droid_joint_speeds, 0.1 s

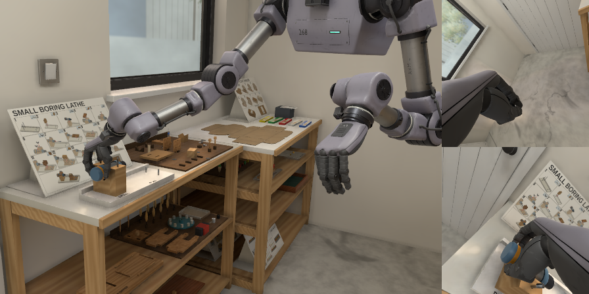R joints 40 -3 30 -42 -61 79, 635 -328 96, -5 -3 -100, 49 -87 0, 36, tips 15 21 124, 23 72 125, 5 72 126, -12 43 55, -28 40 50. L joints -20 10 135 0 -80 0, 345 322 213, -3 16 -99, -100 5 4, 0, tips 15 -41 124, 21 -51 125, 5 -50 125, -11 -51 122, -29 -52 109. Torso joints 787. Base. Camera 998 838 493, -55 -79 -25, -83 56 4

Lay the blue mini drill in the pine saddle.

[0.03, -0.01, -0.09, -0.02, 0.04, 0.05, 0.78, 0.000, 0.000, 0.000, 0.000, 0.000, 0.000, 0.000, 0.000, 0.000, 0.000, 0.000, 0.000, 0.000, 0.000, 0.000, 0.01, 0.00, 0.00, 0.00, 0.00, 0.00, 1.00, 0.000, 0.000, 0.000, 0.000, 0.000, 0.000, 0.000, 0.000, 0.000, 0.000, 0.000, 0.000, 0.000, 0.000, 0.000, 0.000, 0.000, 0.000, 0.00]
